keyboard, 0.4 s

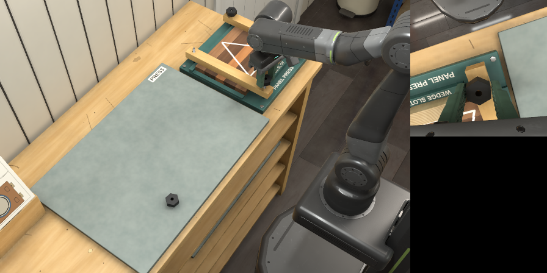R 173 1074 986, 0 100 0, -74 1 -67, 35. Base. Camera 1175, 0 81 59, 100 0 0

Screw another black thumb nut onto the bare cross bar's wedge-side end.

> f10 x10
